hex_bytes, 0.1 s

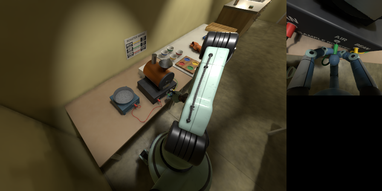R 237 727 512, -34 71 62, 88 1 47, 12, tips 0 -10 141, -1 11 144, 18 -10 95. Base. Camera 772, 0 82 58, 100 0 0

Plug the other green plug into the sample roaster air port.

80D7FE80A7AF8227AEFFF800800800800800800800800800800800800
